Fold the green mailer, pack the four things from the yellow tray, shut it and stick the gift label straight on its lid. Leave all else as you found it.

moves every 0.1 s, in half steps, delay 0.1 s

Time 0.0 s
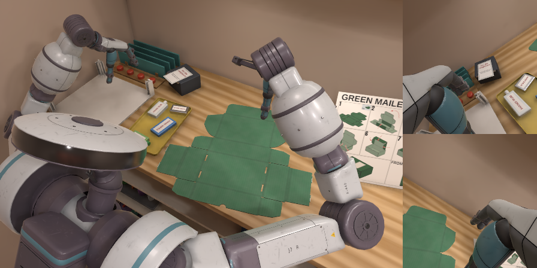C547 R553669445500600500557500582119t521486652i530630654m506630655e588690351 L416693524500600500443500418119t521513652i530370654m506370654e325715468

hold
R500496500 L500496500
R498486499e498486499 L500486500e490478497
R498472499e496474498 L499472497e483458494
R499456497e494462499 L497456496e484444492
R499448497e493458501 L499448497501500498500e489442495
R500444500e493454501 L502444501e492440498
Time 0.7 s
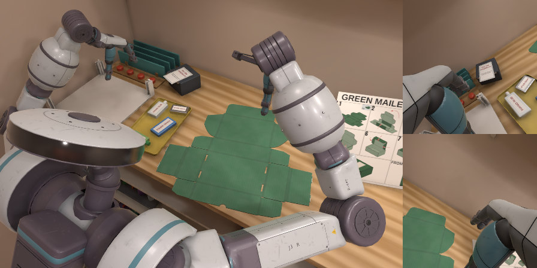C547 R553662445500600500557500582119t521486652i530630654m506630655e587682351 L415686523500600500443500418119t521513652i530370654m506370654e322705467

R502452501e494458499 L501452503e493446497
R502454501501500498500e494458499 L499454502e495448497
R500458500e495460497 L500458500e495454496
R498454499e494458499 L500452500e496452498
R498456499e495458497 L500456500e495452496
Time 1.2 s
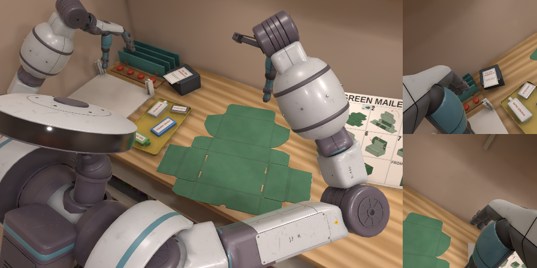C547 R553650445500600501557499582119t521486652i530630654m506630655e585671351 L415673523500600500443500418119t521513652i530370654m506370654e321692467

R500454500e494456499 L500454500e495450496
R500454500e495456497 L500454500e495452496
R500450500e494454499 L500452500e497450496
R500452500e494456499 L500454500e497450496
R500452500e494456499 L500452500e497448496
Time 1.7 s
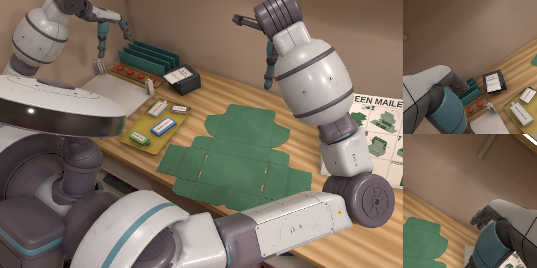C547 R553638444500600501557499582119t521486652i530630654m506630655e584660351 L415661523500600500443500418119t521513652i530370654m506370654e321679466

R502454501e494456499 L500452500e497448496
R502456501e494460499 L500454500e497450496
R500466500e493466497 L500464500e495456493
R499478502499500502500e494472490 L502478501e492462489
R501494503e496486494 Le493476492
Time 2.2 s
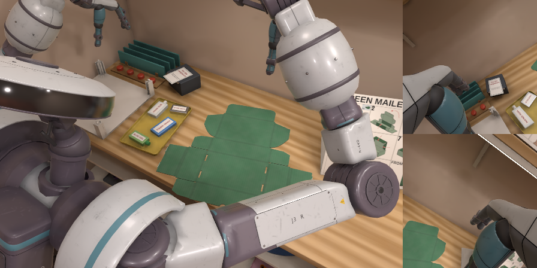C547 R553627445500600501557499582119t521486652i530630654m506630655e582650350 L415650523500600500443500418119t521513652i530370654m506370654e320667465

L502500501
hold
L499496502500500500500
hold
hold
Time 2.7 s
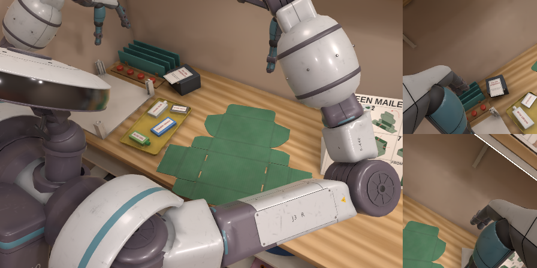C547 R553627445499600500557500582119t521486652i530630654m506630655e582650350 L416650524500600500443499418119t521513652i530370654m506370654e319666464

B496498500
B489492501
B478485502
B467478504
B458472504
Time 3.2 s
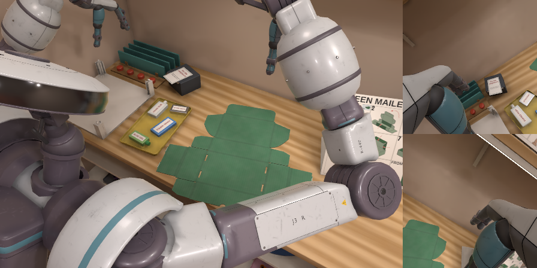C547 R553628440499600500556501583119t521486652i530630654m506630655e581650342 L415651518500600499443499418119t521513652i530370654m506370654e318666454

B452468505
B448465505
B445464506
B446464505
B449465505
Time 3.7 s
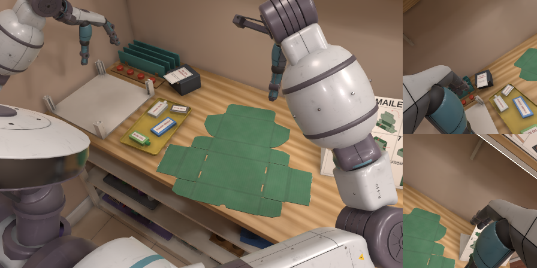C547 R550627410499600500555500584119t521486652i530630654m506630655e580650313 L411650486500600499444499417119t521513652i530370654m506370654e315666421

B454469505
B460473504
B469480503
B479486502
B490494501
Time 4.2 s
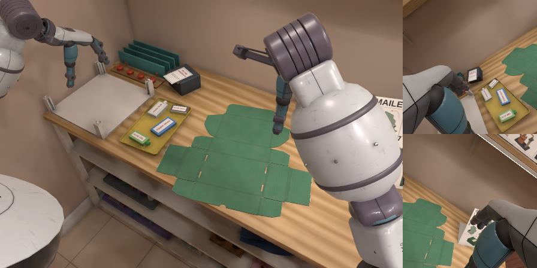C547 R548626386499600501554500584119t521486652i530630654m506630655e580650292 L408649460500600500446500416119t521514652i530370654m506370654e313666397

hold
hold
hold
hold
hold
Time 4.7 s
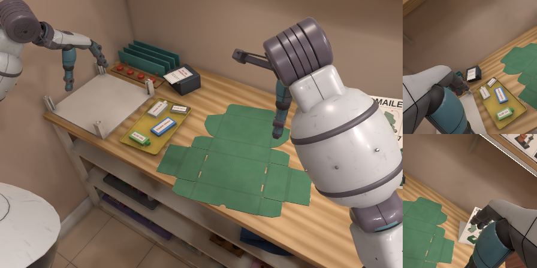C547 R548627386499600500554500584119t521486652i530630654m506630655e580650292 L408650460500600499446499416119t521513652i530370654m506370654e313666397

hold
hold
hold
hold
hold
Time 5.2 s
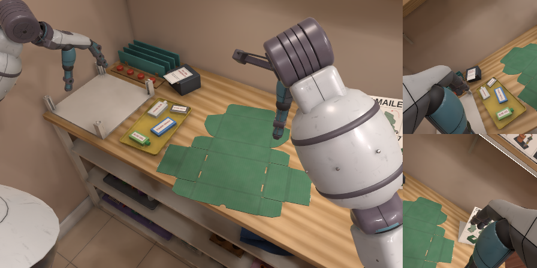C547 R548627386499600500554500584119t521486652i530630654m506630655e580650292 L408650459500600500446500416119t521513652i530370654m506370654e313666396

R504524491508486497500e521506448 L537504482504512495500
R510548483515474496500e536514397 L574510466509522491500
R517566477520466496500e534536379 L599516456511528487500
R520562476520464496500 L599510456511528487500
R514566480520464496500 L595516459511528487500
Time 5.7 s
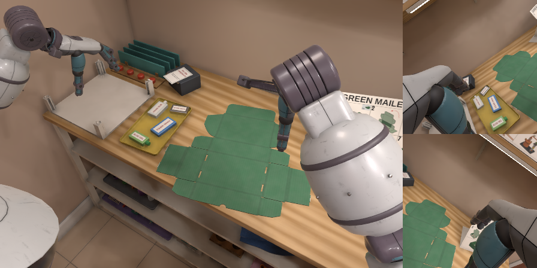C547 R551638383502599512535488593119t521486652i530630654m506630655e586656271 L425652452508600506432509427119t521514652i530370654m506370654e320673398

R511564481520466496500 L591516462511528485500
R511566481520466496500 L591518462510528485500
R516564481520466496500 L592514460510528485500
R517566479521466497500 L593514458511528487500
R516560481520468496500 L593516458511528487500
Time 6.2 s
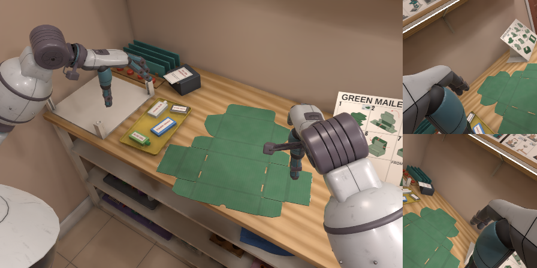C547 R554652379502596527508473596119t521486652i530630654m506630654e586669246 L447656443520597511420523445119t521514652i530370654m506370654e332683400

R511540487512478497500 L594516461511528487500
L586516464509526486500
L555510478507516490500
L521506492503506495500
hold
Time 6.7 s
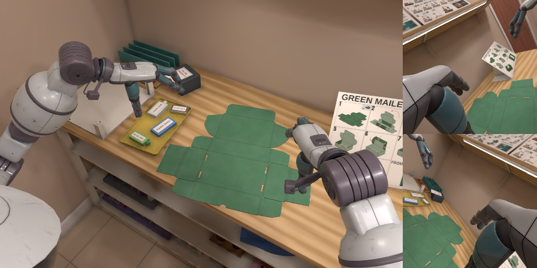C547 R556659378499594534496466594119t521486652i530630654m506630654e585671238 L467659434531594514413534464119t521514652i530370654m506370654e342691401

hold
hold
hold
R500502500
R500502500
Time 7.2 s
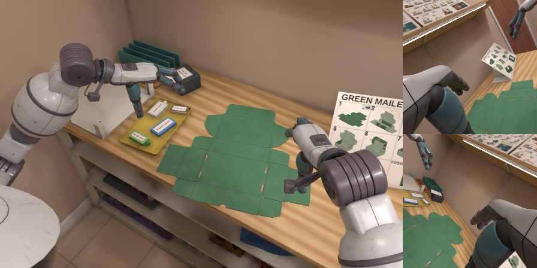C547 R555659378499594534496466594119t521486652i530630654m506630654e585671238 L467659434532594513413535464119t521514652i530370654m506370654e342691401

hold
hold
Le514512498
Le534530494
Le549544490
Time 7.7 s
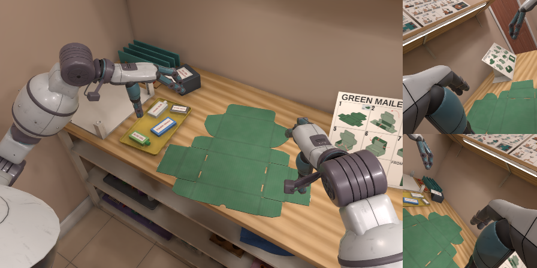C547 R555659377499594534496466594119t521486652i530630654m506630654e585671238 L466659434532594513413535464119t521514652i530370654m506370654e345694400

Le556546489
L500500500e559544488
Le561542487
Le553534490
hold
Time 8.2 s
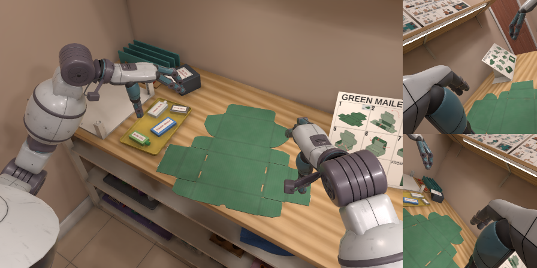C547 R555659378499594534496466594119t521486652i530630654m506630654e585671237 L466659434533594513414535464119t521514652i530370654m506370654e359705397

hold
hold
hold
hold
hold
Re496516509
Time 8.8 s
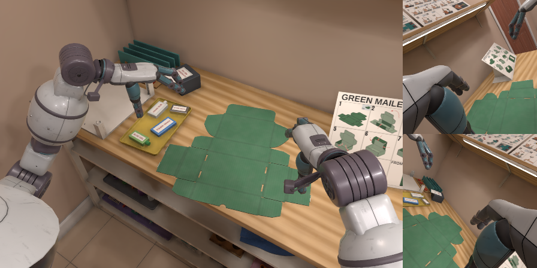C547 R555659377499594534496466594119t521486652i530630654m506630654e585671237 L466659434532594513413535464119t521514652i530370654m506370654e360705397

R499500502e487540523
Re480558533
Re477562540
Re473564543 L500502500
R500500500500500500500e469566545
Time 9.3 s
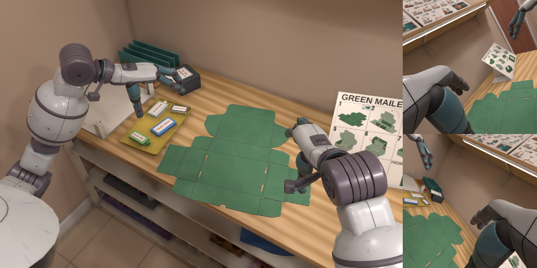C547 R555659378499594534496466594119t521486652i530630654m506630654e580684245 L466659434532594513413534464119t521514652i530370654m506370654e360705397

Re468562549
Re465560554
R499500502e462556557
Re458554560
Re457552562
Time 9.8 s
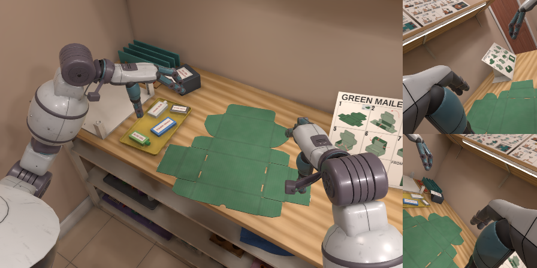C547 R555659378498594535496465594119t521486652i530630654m506630654e570700258 L466658434532594513413535464119t521514652i530370654m506370654e360705397

Re460544556
hold
hold
hold
hold
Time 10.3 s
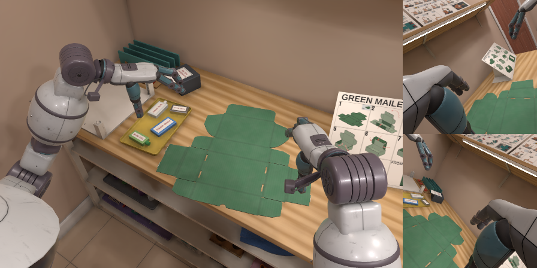C547 R555659378499594534496466594119t521486652i530630654m506630654e565706265 L466659434532594513413535464119t521514652i530370654m506370654e360705397

hold
R512528526491502500500 L498530513493490505500
R528558549484506501500t500501500i500499500m500498500 L500558524488478512500t500499500i500501500m500502500e501514489
R536576564481508502500t500504501i500498501m500499500e491502533 L501576531486470515500t500496501i500502501m500501500
R538574565482508500500t500501500m500499500e490502535 L502576532487470514500t500499500m500501500
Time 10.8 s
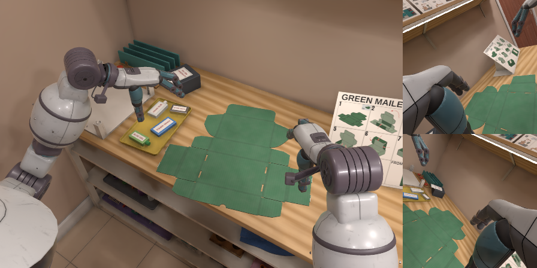C547 R560668385499597526499474597119t521488652i530628654m506629654e565705269 L466668438524596510417526451119t522512652i530372654m506371654e360707396

R536574564482508500500t500501500m500498500 L500574529487470514500t500499500m500501500
R535572561482508500500i500499500 L498572528489470515500i500501500m500502500
R533574560482508500500 L497572530489470515500
R535574561483508499500t500501501i500499500m500498500 L501574531487470514500t500499501i500501500m500502500
R537574562481508498500 L501574531487470514500
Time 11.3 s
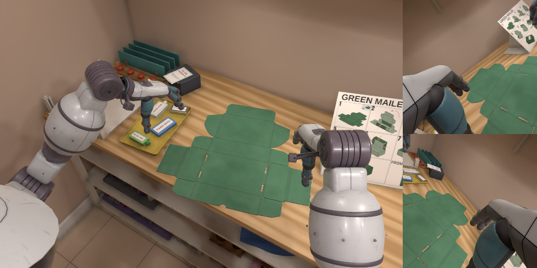C547 R569687400499600510505491599117t522489652i530627654m506627654e563704279 L465687445510599503431510429117t522511652i530373654m506373654e361710393

R537574562480508499500t500502501i500498501m500498500 L501574531488470516500i500502500m500502500
R536574564482508500500i500499500 L499574530488470516500t500499500
R536574564483510499500t500502500i500498500m500498500 L499572530487472514500t500498500m500502500
R535576561483510499500t500504501i500498500m500499500 L500574529487472514500
R532568558485508499500t499500500i500499500 L500568529489472513500
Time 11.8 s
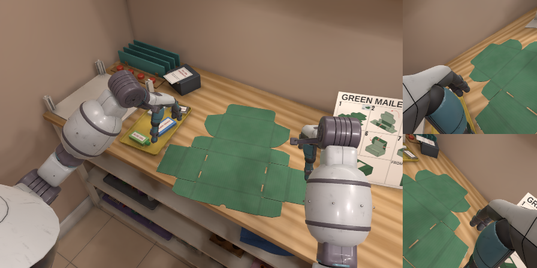C547 R578706415498600492513508599111t522493654i530624655m506624654e559699294 L464706452498600491451492413112t522508653i530376654m506375654e367713393

R522544537490504497500t500499500i500501500 L500546518493482510500
R508518515i500501500
R502500501
hold
hold
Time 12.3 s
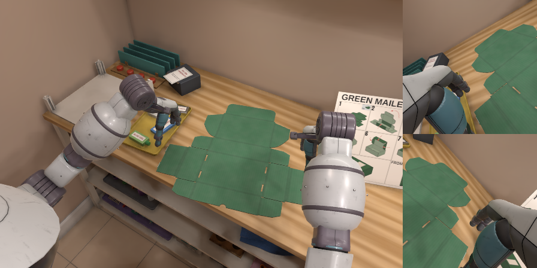C547 R580711420499599488515513598112t522492653i530625655m506624654e558697299 L464712454495599488459487410112t522508653i530375654m506376654e369713392

hold
L501504503
hold
hold
hold
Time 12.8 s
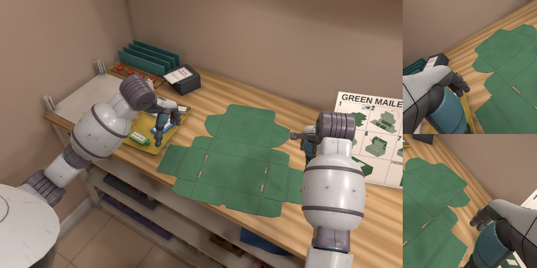C547 R580712420499599488515512598112t522492653i530625655m506624654e558697299 L464712455495599488459487410112t522508653i530375654m506376654e369713392

R504544502 L502546501
R505590503501502503500 L504592502
R505618503 L505622503500502500500
R505604503500502500500 L505608504503502499500
R503580499 L502584501
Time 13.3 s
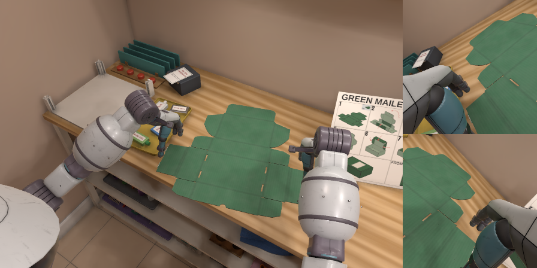C547 R582733421497599487516513598112t522492653i530625655m506624654e554704296 L465734455494599489458487410112t522508653i530375654m506376654e365720385

R499554497 L499556497
R497524492 L499526493
R494514484 L496514485
R495514482 L495512482
R494512480m501496501 L495512482
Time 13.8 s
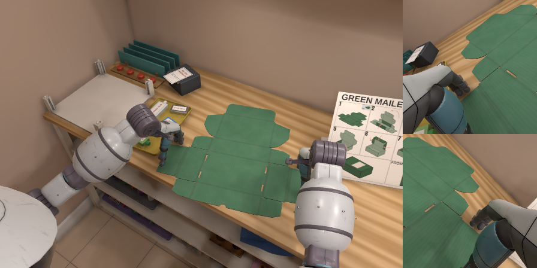C547 R581737418499599490516510598115t522492653i530625655m505629653e553708292 L464738453496600491458490410114t522508653i530375654m506371653e363723381

R490512469496504503500m501494502 L495510482496504500500m500506501
R484512455496506503500i500499500m501493502 L494510480495506502500m500507502
R478510434495510502500m500492502 L492510474495510502500m501508502
R472510416493514501500m500491502 L491510472495514502500m501509502
R467510407492516503500 L490510469495516502500i500501501m501509502
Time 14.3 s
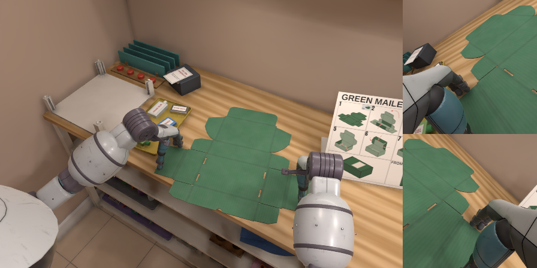C547 R577737406498600491523509597113t522492653i530625654m506626655e554714279 L463738448496600492452491413114t522508653i530375654m505373654e358724379

R465512406494516504500m500493501 L490510466494516504500m501508502
R465512406494514504500 L492510465494516504500i500502501m501507502
R465510406492514503500i500499500 L491510467494516504500
R463510407492516503500 L494510466492516503500i500503500m501506501
R463510411492516503500 L493512468492516503500
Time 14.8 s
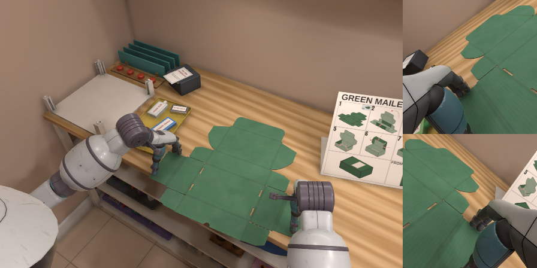C547 R567737381497600492537509592111t522492654i530623654m506623655e552722257 L461738440494600493440491421111t522508653i530377655m506377655e352724377

R469510425494512504500m500497500 L496512471495514502500
R478510445494510504500 L497512479495510502500m501504501
R488510470 L499510488494506504500
Rm500498501 Li500499500m501503500
Lm501503500
